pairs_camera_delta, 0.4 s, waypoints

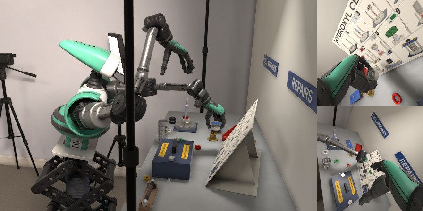R 66 -139 1232, -1 96 27, 86 -13 49, 96, tips 15 -12 123, 21 106 124, 4 106 125, -13 107 122, -28 104 102. L 272 99 1452, 3 86 52, -99 -6 15, 25, tips 16 -20 124, 16 -74 125, 6 -45 65, -10 -42 57, -22 -41 52. Base. Camera 629, 1 -96 -28

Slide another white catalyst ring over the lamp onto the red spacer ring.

R: position x=-1 y=+0 z=+0 | L: position x=-53 y=-13 z=+41 rotation rx=+0.1 ry=-8.6 rz=-2.7 grip=-15 thumb thumb_x=-1 thumb_y=-7 thumb_z=-1 index index_x=+1 index_y=+6 index_z=-1 middle middle_x=+0 middle_y=+0 middle_z=+0 ring ring_x=+0 ring_y=+0 ring_z=+0 little little_x=+0 little_y=+0 little_z=+0 | base forward=+0 left=+0 turn_left=+0.0
